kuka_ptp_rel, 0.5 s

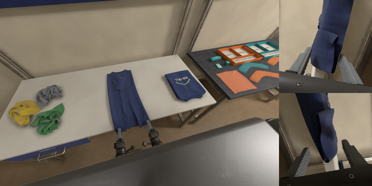R joints -21 1 -25 69 23 38 -83, 366 -148 809, 99 10 -4, 4 0 100, 69. L joints -18 -8 -28 62 29 41 -85, 361 74 806, 100 -7 -4, -4 0 -100, 59. Torso joints 917. Base. Head -14 54. Camera 121 -18 1603, 57 -14 -81, -25 -97 0

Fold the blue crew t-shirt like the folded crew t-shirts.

R: PTP_REL {A1 -0.29, A2 0.18, A3 -0.14, A4 0.88, A5 0.04, A6 -0.54, A7 -0.13}
R: GRIP(38.6)
L: PTP_REL {A1 -0.58, A2 0.32, A3 -0.34, A4 1.23, A5 0.10, A6 -0.41, A7 -0.16}
L: GRIP(38.8)
